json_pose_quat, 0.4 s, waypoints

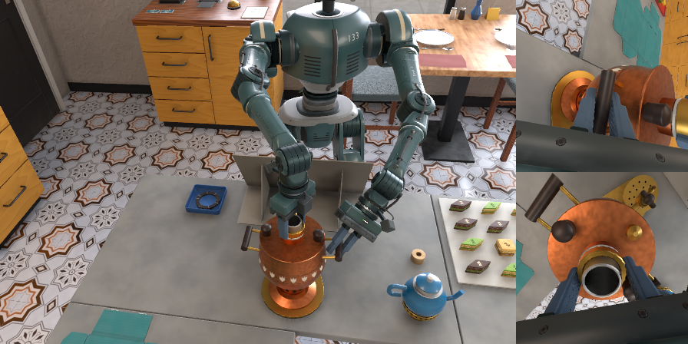R 646 -202 274, 0 -1 -100, -68 74 0, 58. L 677 -99 199, 38 -66 -65, -21 -75 63, 18. Base. Camera 1319 -301 1024, -76 3 -64, 8 100 -5
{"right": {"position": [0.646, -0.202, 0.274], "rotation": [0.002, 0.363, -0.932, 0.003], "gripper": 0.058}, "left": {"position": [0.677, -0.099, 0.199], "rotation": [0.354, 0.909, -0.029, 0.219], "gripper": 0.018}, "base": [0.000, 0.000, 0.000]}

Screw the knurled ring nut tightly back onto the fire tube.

{"right": {"position": [0.645, -0.202, 0.275], "rotation": [0.003, 0.331, -0.944, 0.003], "gripper": 0.048}, "left": {"position": [0.675, -0.098, 0.195], "rotation": [0.352, 0.909, -0.033, 0.220], "gripper": 0.000}}
